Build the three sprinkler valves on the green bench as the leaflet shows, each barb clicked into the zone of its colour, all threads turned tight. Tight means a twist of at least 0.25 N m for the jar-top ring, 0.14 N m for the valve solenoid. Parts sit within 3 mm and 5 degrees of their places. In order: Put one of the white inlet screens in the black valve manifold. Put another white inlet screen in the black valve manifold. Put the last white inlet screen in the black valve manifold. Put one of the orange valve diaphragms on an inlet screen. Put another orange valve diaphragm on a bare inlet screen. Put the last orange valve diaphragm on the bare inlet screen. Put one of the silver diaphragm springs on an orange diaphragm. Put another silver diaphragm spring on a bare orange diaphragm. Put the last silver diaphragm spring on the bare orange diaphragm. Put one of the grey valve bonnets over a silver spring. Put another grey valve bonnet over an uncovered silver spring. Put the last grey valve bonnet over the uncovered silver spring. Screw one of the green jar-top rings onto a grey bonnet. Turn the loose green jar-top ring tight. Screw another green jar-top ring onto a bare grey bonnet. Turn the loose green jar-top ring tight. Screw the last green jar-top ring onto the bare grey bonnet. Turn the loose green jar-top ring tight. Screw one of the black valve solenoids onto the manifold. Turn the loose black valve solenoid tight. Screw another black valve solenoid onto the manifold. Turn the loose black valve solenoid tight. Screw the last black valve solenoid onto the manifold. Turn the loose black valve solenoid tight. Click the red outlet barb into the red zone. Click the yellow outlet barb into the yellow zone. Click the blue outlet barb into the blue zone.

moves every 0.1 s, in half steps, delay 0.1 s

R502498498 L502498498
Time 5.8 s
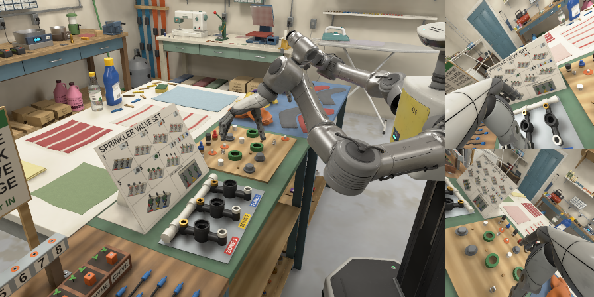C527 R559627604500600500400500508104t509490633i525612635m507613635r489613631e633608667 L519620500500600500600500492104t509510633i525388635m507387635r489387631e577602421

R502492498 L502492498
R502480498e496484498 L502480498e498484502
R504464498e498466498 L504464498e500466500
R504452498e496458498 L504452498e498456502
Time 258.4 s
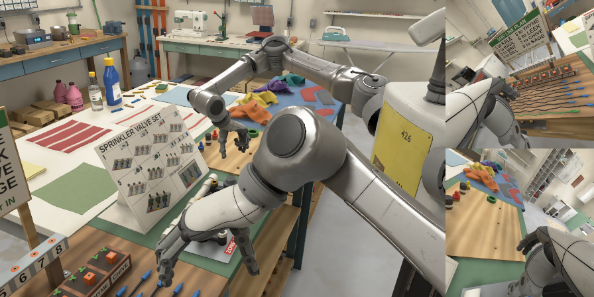C527 R513650533500600499579501562067t512509634i526593636m507593635r489544571e552569564 L498599344500600500600500503104t509510633i525388635m507387635r489387631e583575282

R532498607503460500500e571474540
R532498607503460500500e573474536
R531498606501460501500
R531498606501460501500
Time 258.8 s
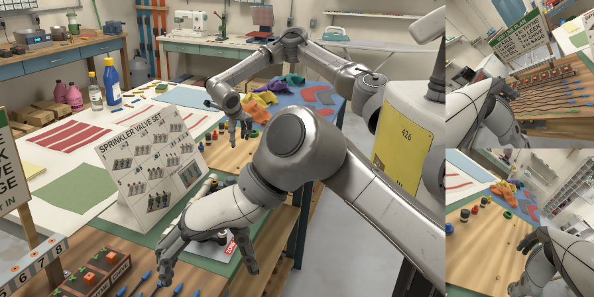C527 R520650557500600499556500583067t512509634i526593636m507593635r489544571e569564574 L498599344500600500600500503104t509510633i525388635m507387635r489387631e583575282

R532498607501460501500
R532498607503460500500
R532498607503460500500
R532498607501460501500
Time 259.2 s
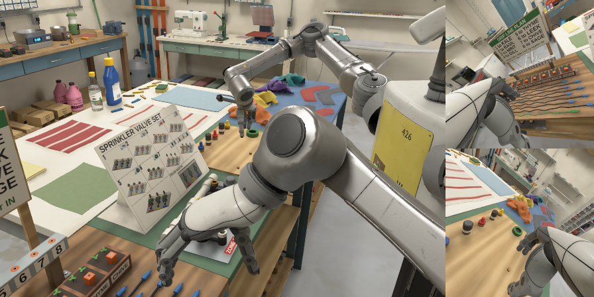C527 R526650580500600499529500596067t512509634i526593636m507593635r489544571e588560580 L498599344500600500600500503104t509510633i525388635m507387635r489387631e583575282

R532496607501460501500
R534496608501460501500
R534498606501460501500
R532502604501460501500
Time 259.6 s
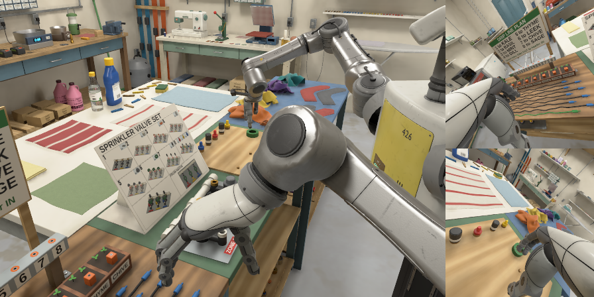C527 R532650604501600499499501600067t512509634i526593636m507593635r489544571e607557582 L498599344500600500600500503104t509510633i525388635m507387635r489387631e583575282

R530510601500460503500
R528522594501464504500
R525534579503470503500
R520546559503478503500
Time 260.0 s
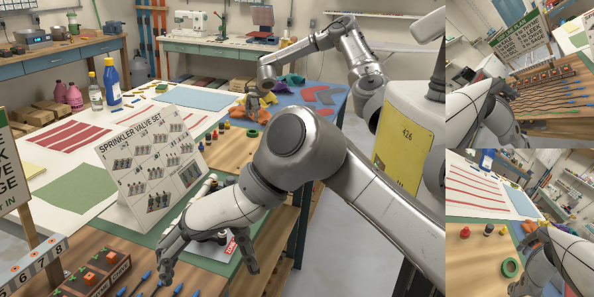C527 R538654625501600499471501596067t512509634i526593636m507593635r489544571e615555581 L498599344500600500600500503104t509510633i525388635m507387635r489387631e583575282

R513554534503488503500
R507554516501494501500
R505540506
R503516500
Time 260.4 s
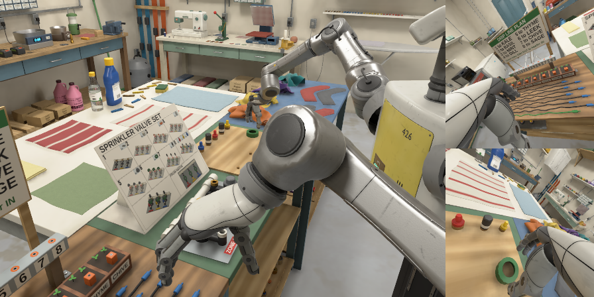C527 R540666632501600499463501593067t512509634i526593636m507593635r489544571e610558582 L498599344500600500600500503104t509510633i525388635m507387635r489387631e583575282

hold
R503496497
hold
hold
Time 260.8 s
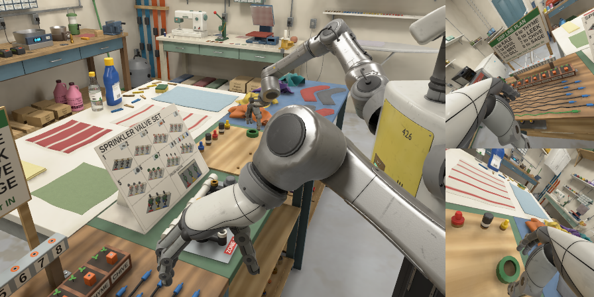C527 R540667632500600500463500593067t512509634i526593636m507593635r489544571e609559582 L498599344500600500600500503104t509510633i525388635m506387635r489387631e583575282

hold
R500498497
hold
hold
hold
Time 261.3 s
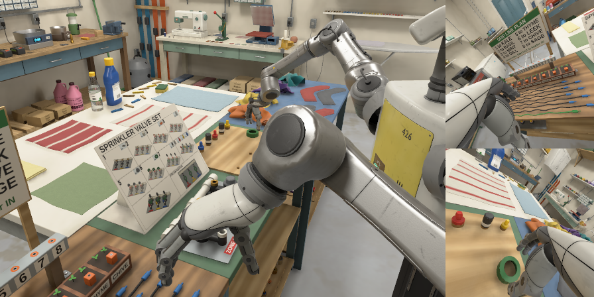C527 R540667632500600500463500593067t512509634i526593636m507593635r489544571e609559582 L498599344500600500600500503104t509510633i525388635m507387635r489387631e583575282

R500508497
R499520499501500501500
R499528499
R501528499
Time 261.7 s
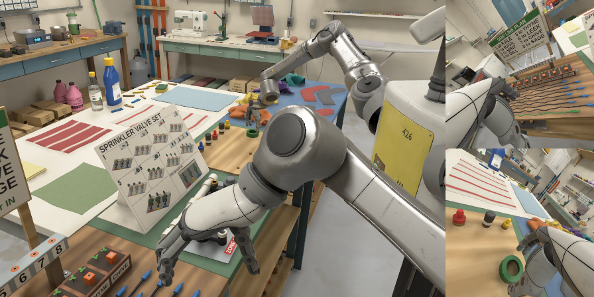C527 R539671632500600500463500593067t512509634i526593636m507593635r489544571e607560582 L498599344500600500600500503104t509510633i525388635m507387635r489387631e583575282

R501526499
R504522499
R503512497
hold
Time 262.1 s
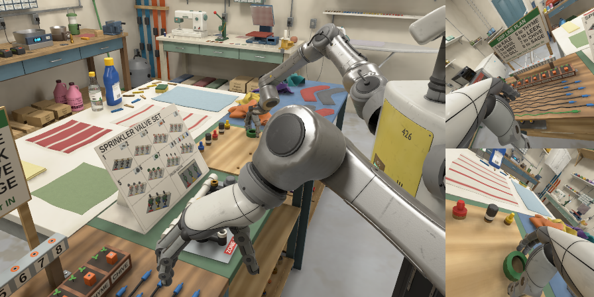C527 R540677631500600500463500593067t512509634i526593636m507593635r489544571e603563583 L498599344500600500600500503104t509510633i525388635m507387635r489387631e583575282

hold
Rt500502500i500499500m500498500
R501498499t501505500i500496500m500495500
hold
Rt501505500i500495500m500495500
Rt501504500i500495500m500495500
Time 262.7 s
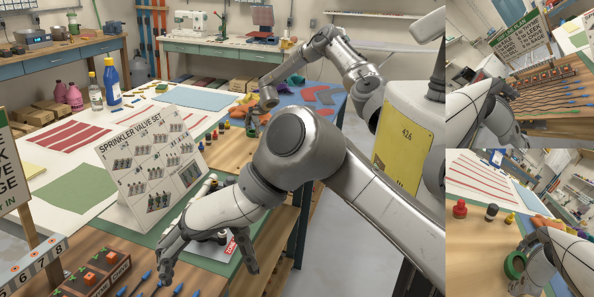C527 R539677632500600500463500593060t512513634i526590636m507589635r489544571e603563583 L498599344500600500600500503104t509510633i525388635m507387635r489387631e583575282

Rt501504500i500495500m500495500
Rt501504500i500495500m500495500
Rt500499500i500495500m500500499
Rt500506500i500497500m500497499
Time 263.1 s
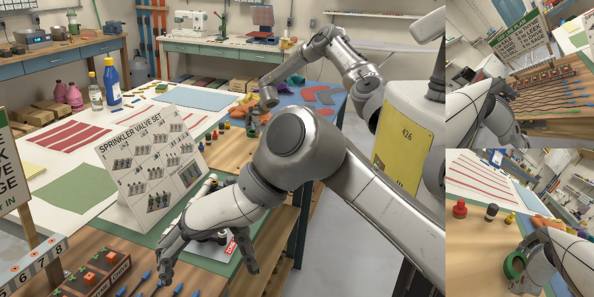C527 R539677632500600500463500593053t513515634i526584636m507585636r489544571e603563583 L498599344500600500600500503104t509510633i525388635m507387635r489387631e583575282

Rt501519498i499493499m500492498r500500498
Rt503532494i498488498m500486497r500500497
Rt503533492i498485497m500485496r500500497
Rt503533492i498483497m500483496r500500497
